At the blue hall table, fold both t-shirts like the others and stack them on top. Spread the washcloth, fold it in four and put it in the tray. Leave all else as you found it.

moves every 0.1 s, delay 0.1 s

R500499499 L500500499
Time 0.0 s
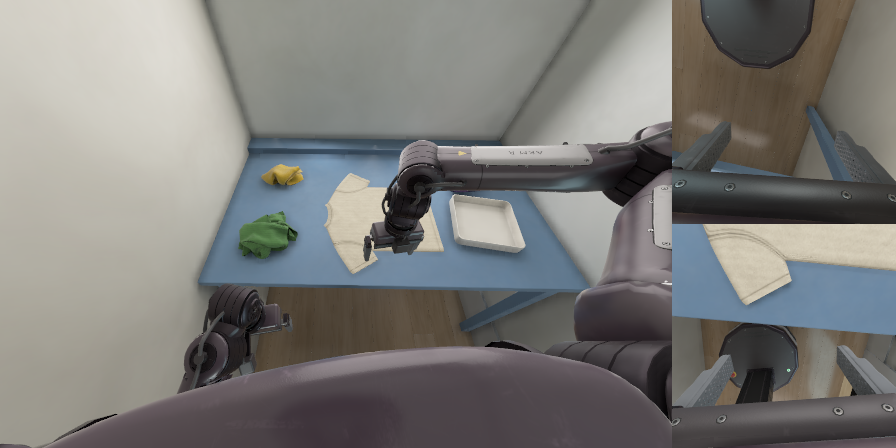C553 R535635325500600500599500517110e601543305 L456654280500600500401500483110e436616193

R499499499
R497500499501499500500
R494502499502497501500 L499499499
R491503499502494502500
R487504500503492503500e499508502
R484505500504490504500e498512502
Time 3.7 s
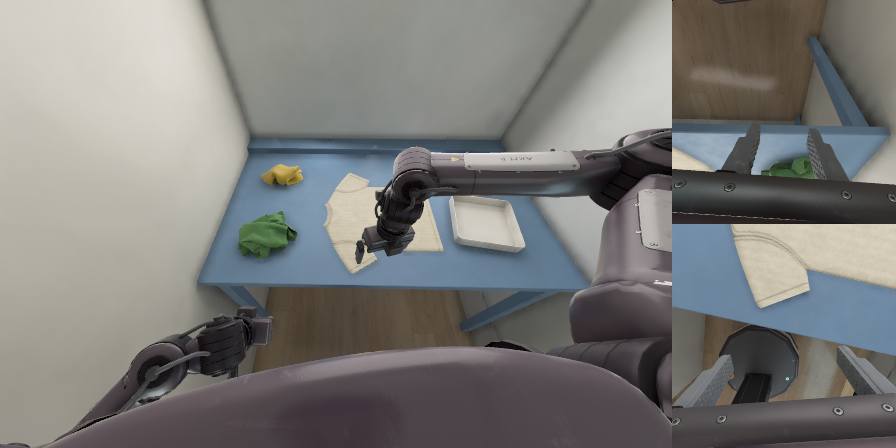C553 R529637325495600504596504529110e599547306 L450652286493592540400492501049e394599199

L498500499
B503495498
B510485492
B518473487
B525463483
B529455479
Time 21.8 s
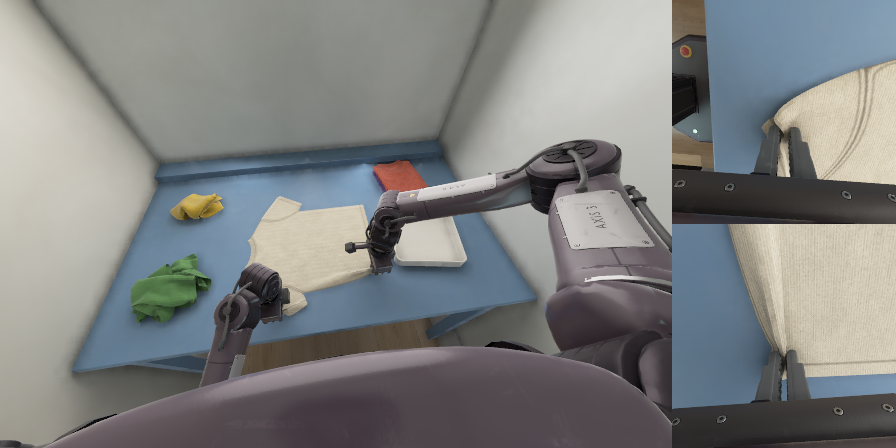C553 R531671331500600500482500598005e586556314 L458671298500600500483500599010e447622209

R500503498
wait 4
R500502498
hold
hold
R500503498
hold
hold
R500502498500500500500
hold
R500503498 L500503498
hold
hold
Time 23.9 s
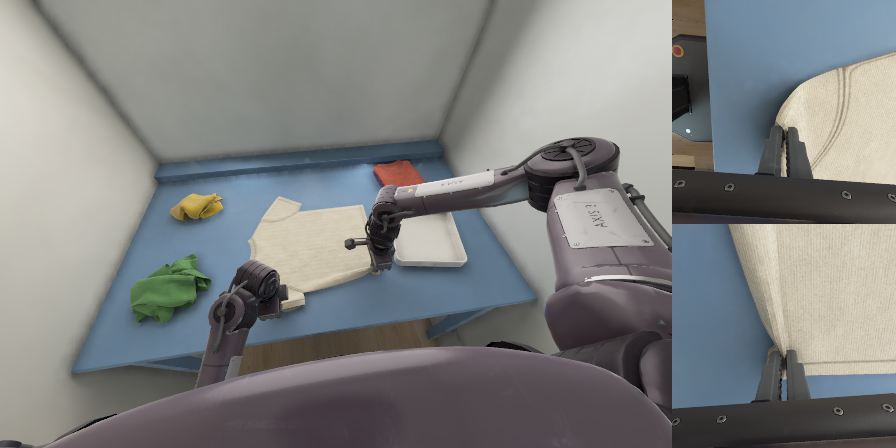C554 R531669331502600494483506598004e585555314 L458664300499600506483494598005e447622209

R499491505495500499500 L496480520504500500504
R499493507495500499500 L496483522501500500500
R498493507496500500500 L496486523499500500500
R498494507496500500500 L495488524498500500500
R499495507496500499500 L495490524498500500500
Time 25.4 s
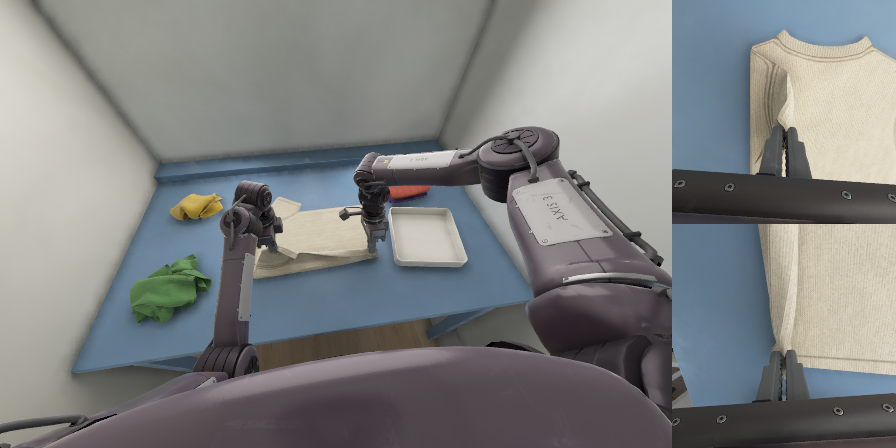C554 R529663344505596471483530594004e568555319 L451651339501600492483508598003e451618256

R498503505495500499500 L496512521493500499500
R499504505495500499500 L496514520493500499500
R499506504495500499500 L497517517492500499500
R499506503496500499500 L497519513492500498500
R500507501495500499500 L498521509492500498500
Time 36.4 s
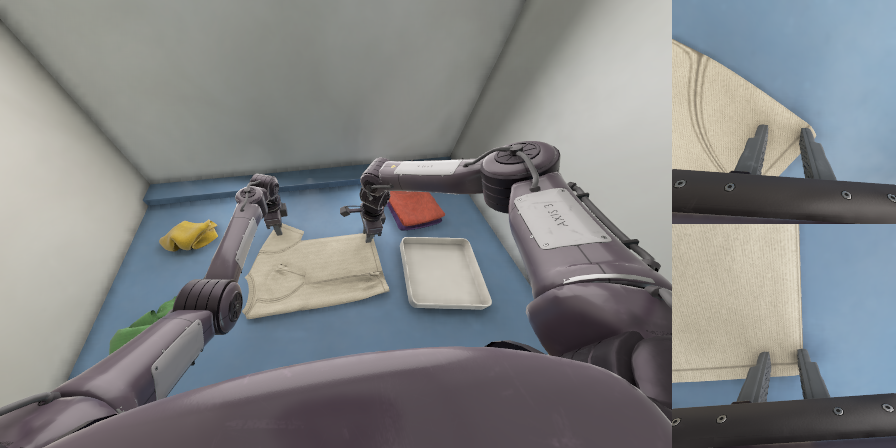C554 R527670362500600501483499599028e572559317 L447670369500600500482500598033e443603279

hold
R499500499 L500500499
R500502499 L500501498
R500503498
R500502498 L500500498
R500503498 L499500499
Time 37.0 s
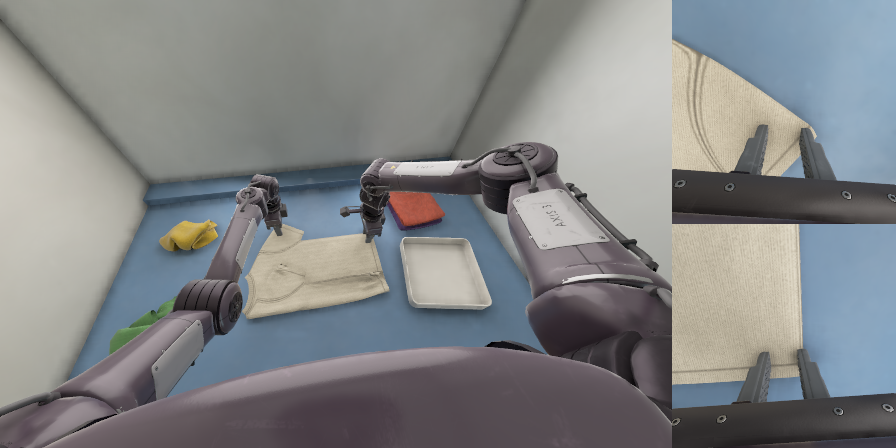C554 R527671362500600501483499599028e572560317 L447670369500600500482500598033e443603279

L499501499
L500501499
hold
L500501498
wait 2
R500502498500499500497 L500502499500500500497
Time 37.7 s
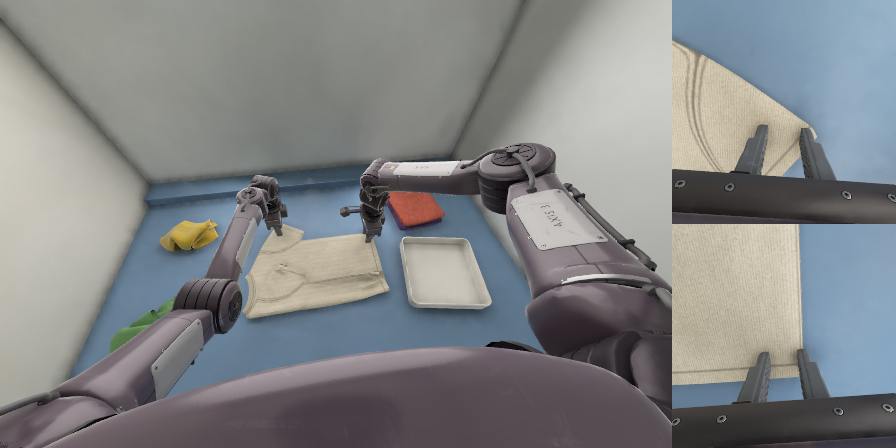C554 R527671362500600500483500599028e571560318 L447671369500600500482500598033e443602279

hold
R500503499
R500503499500500500496 L500501498500500500508
R500503498500500500508
R500503499501500500497 L500502498500500500497
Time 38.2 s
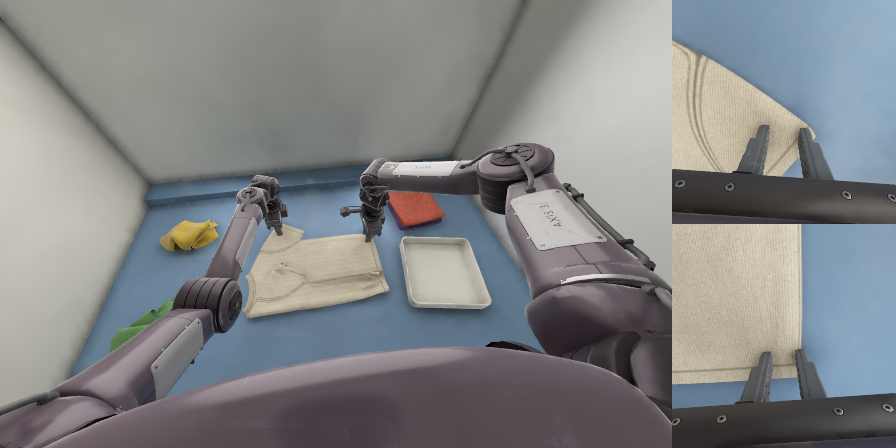C554 R527671363500600500482500598024e571560318 L447671370500600501482499598030e443602280

R500502499
hold
R500503499500500500508 L500502498500500500508
R500503498500500500497
L499502498499500500497
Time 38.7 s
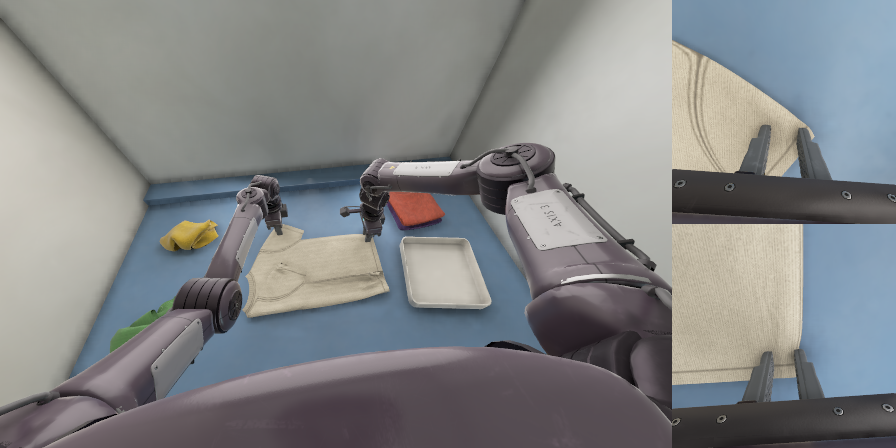C554 R527671363500600500482500598022e571560318 L447671370500600501482499598028e443602280

R500502498
L500502497500500500500
R500503499500500500497
L499502497500500500508
R500502499501500500497 L499503498500500500497
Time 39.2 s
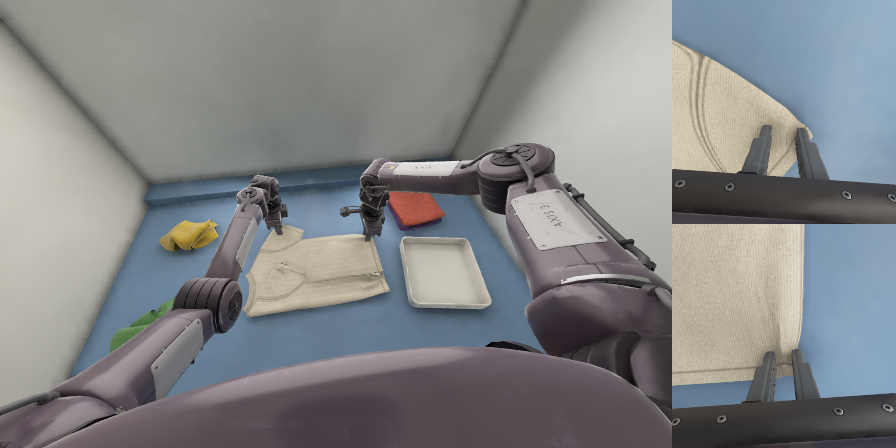C554 R527671363500600500482500598016e571560318 L447671370500600501483499598025e443602280

hold
R500503499500500500497
L499502498499500500496
R500503499500500500497
L500502498500500500497
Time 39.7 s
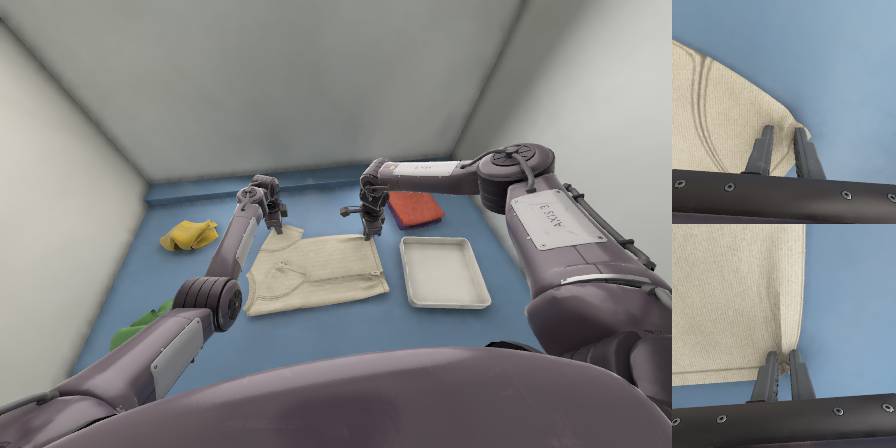C554 R527671363500600500482500598007e571560318 L447671370500600500483500598021e443602280

R500502498500500500497
L500502497500500500497
hold
L499502497500500500497
hold
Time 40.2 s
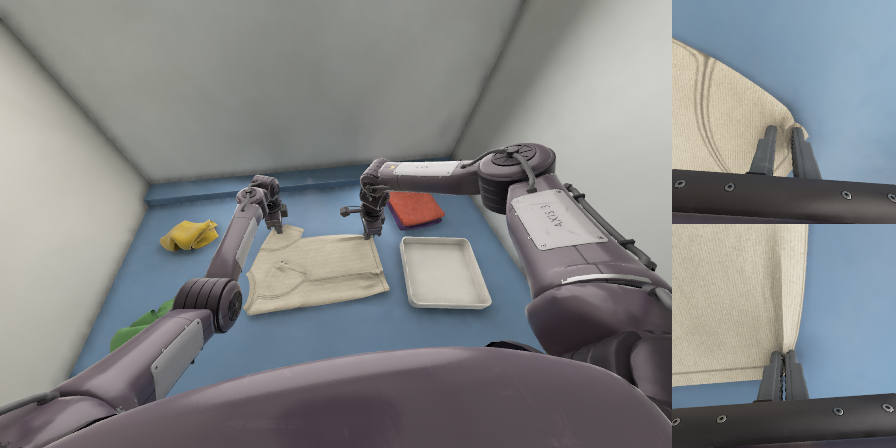C554 R527671362500600500483500598003e571560318 L447671370500600501483499598013e443602280

R500503499500500500508 L499502498499500500497
hold
L500503498500500500497
hold
R501502498 L500502497
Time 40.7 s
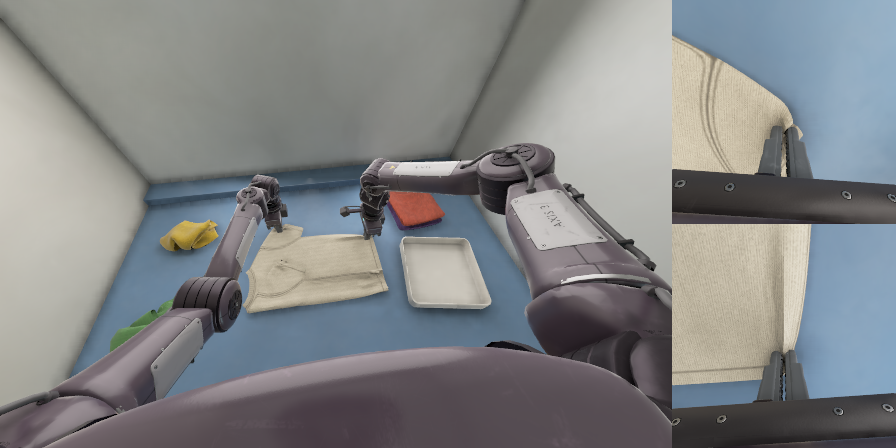C554 R527671363500600500483500598003e571560318 L447671370500600501483499598005e443602280

hold
R500503498
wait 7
R501502498
hold
hold
L500503497
hold
hold
R501499498504500500506 L500492495503500500497
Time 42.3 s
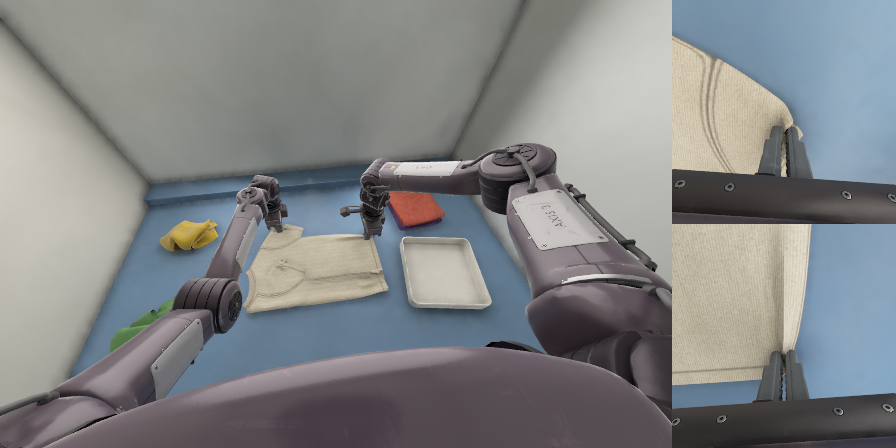C554 R527671362499600500482500598003e571560318 L447671370500600501483499598005e443602280

R501495497507501500500 L500480492506500501500
R501493496508501500500 L501474489508500502500
R500491495508500501500 L502475486508500501506
R500491495508500501500 L502479483507500501500
R501492495508500501500 L502481481506500501506
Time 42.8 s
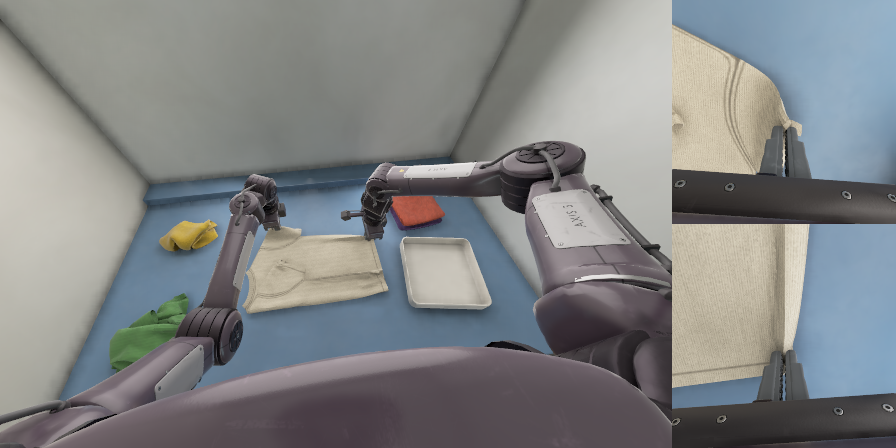C554 R527668361498599513483487598003e578558316 L448660365498599513483487598003e443611268

R501494494507500501500 L503483480506500501500
R501494494506500501500 L503485479506500501506
R500494494506500501500 L503487477506500501500
R500495493507500501500 L503489476506500501500
R501496493506500501500 L503490475506500501500
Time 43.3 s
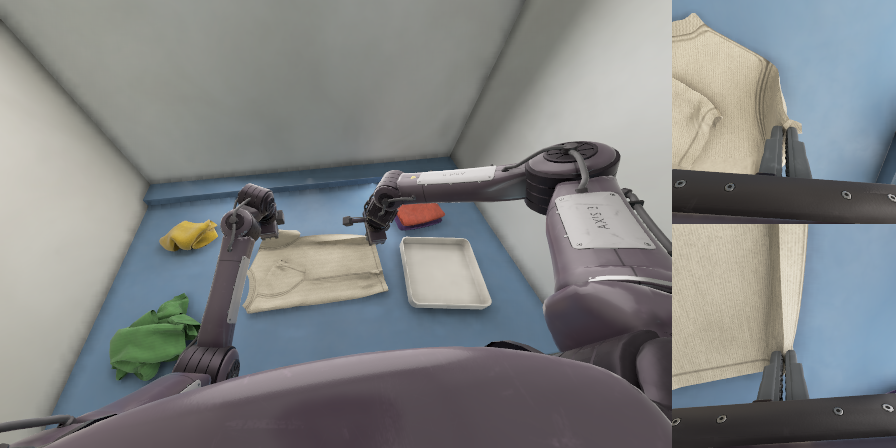C554 R528665358497597525484474595003e586556313 L450652353496597525483475595003e443619254

R501496493506500501500 L503492475506500501500
R501496493506500501500 L503494475506500501500
R500497493506500501500 L503495474506500501500
R501498493506500501500 L504497474505500501500
R501498492506500501500 L503499474505500501500
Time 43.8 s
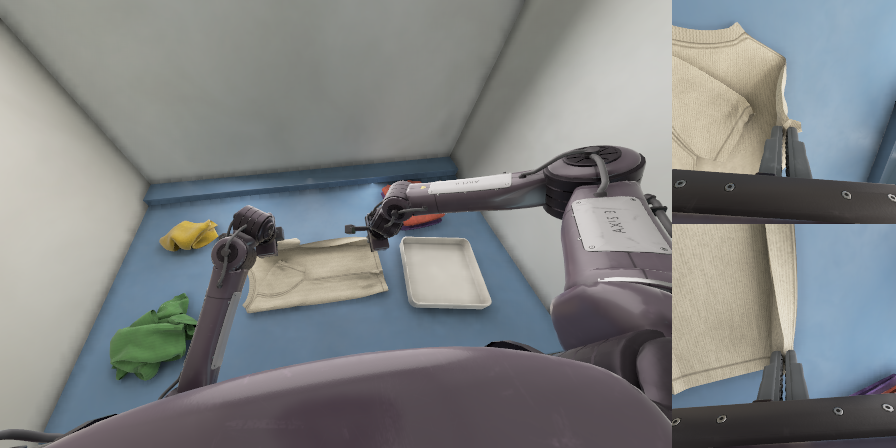C554 R528663355495593536484463592003e592556310 L452648340493593536484464592004e438623237

R501499493506500501500 L503501474506500501500
R500499493506500501500 L504502474506501501500
R500499493507500501500 L504503475506501501500
R500500493507500501500e504500498 L504504475507500501500
R501502493507500501500 L504507476507500501500
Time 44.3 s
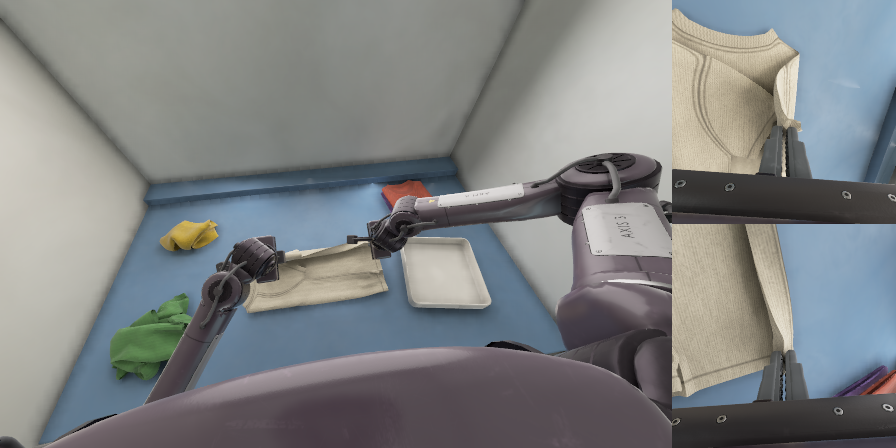C554 R529663352493588547485453587003e596557308 L454649327491588546485453587004e423621223

R501502494507500501500 L504509477506500500500
R501502494506500501500 L504511480506501500500
R500502495506500501500e505508495 L505512483506501501500
R500503495506499501500e506508494 L504513485506500501500e465467533
R501504496506499502500e504507496 L502515486505500500500e479475530
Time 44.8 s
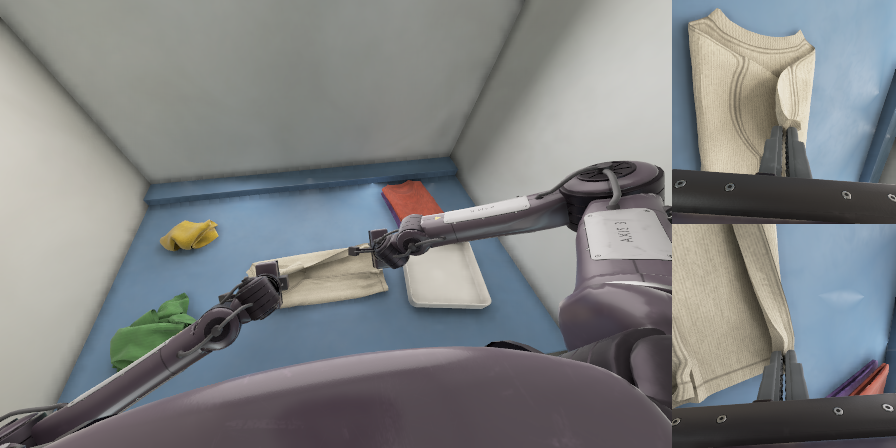C553 R530665349491582557486442581003e599559306 L457655316490582557486442581004e393604228

R501504497506500501500e502507497 L501516486505500501500e489482531
R500504497507500501500e500508498 L500517490506500501500e499491530
R500506497508500502500e498508499 L501523490507500501500e508501527
R501505498506500501500e498507500 L500518494506500502500e510504519
R501501499503500500500 L500507497
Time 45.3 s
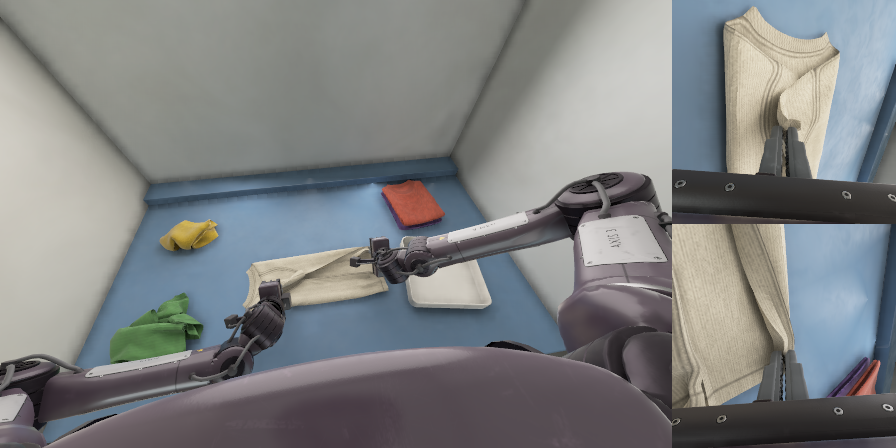C554 R530667348489574566488433573003e600563304 L457665311489575566487434574004e388596244

hold
hold
hold
R500500499500500500518 L500499498501500500523
hold
hold
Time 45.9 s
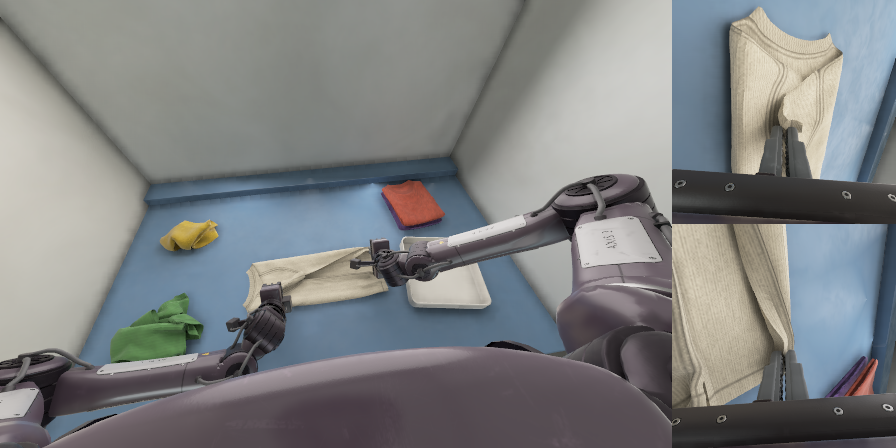C553 R530668348489573567488432572003e600564304 L457666311488574567488432573004e389597246

hold
hold
hold
hold
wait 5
R500501496494500499500e506505494 L502500496494500498500
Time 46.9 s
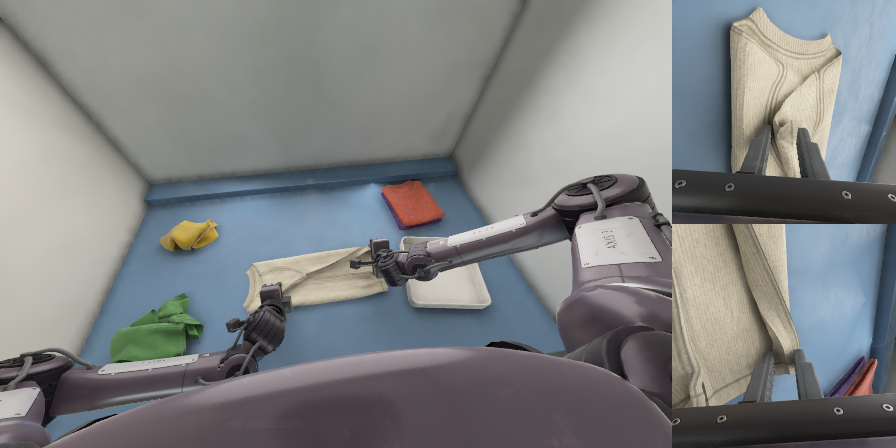C553 R530668348489573568488432572021e600564304 L457666311488573567488432572027e389597246

R500501494488500498500e510508490 L504501494488500497500
R502501493486500498500e507506493 L502500492487500498500
R502501494488500498500 L502499492488500498500
R501501495489500498500 L502499493489500498500
R500500494488500498500 L501500493489500498500e531530458
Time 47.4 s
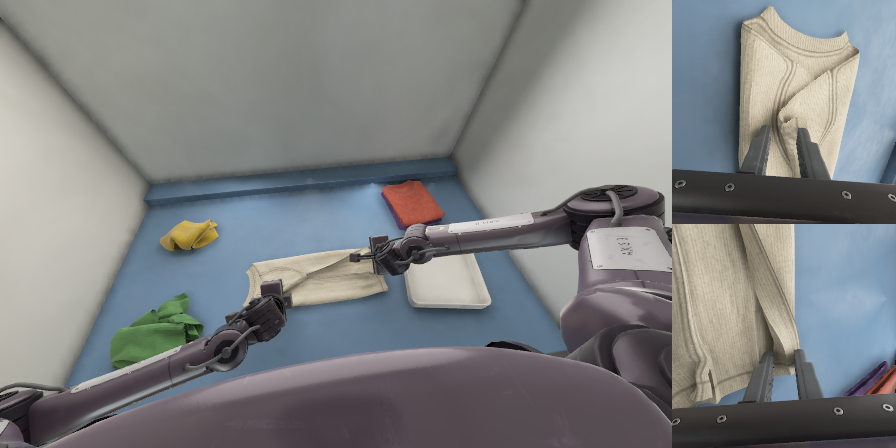C553 R530668346491584553486446583021e603566302 L458666309491584553485446583027e389600232

R501500494488500498500 L500500493489500498500
R501500494487500498500 L499501492488500499500
R501500493485500498500 L499501491487500499500
R502500492485500498500 L500500491487500498500
R501500492485500497500 L501500490487500498500
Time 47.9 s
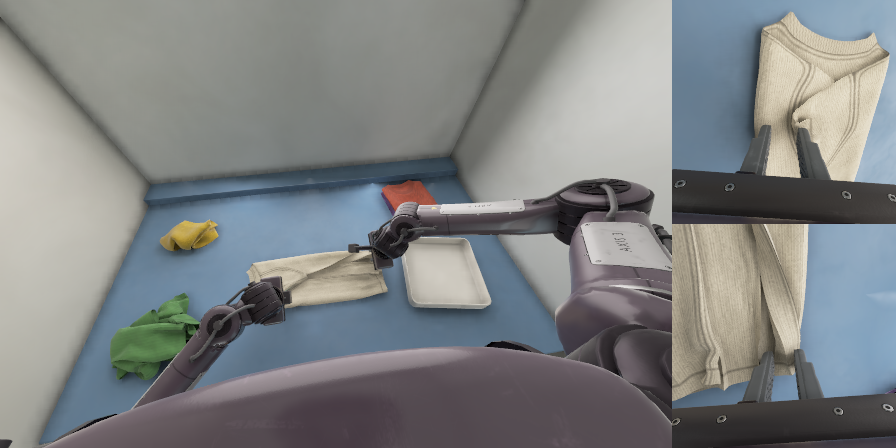C553 R531669343494595531484468593021e599565305 L459666305495594533484467593027e415617211

R501500492485500497500 L501500490487500499500
R501500492484500497500 L500500490487500499500
R501499491484500497500 L501500489488500498500
R501499490485500497500 L502500488490500498500
R501499489485500498500e481496511 L502499487491500499500
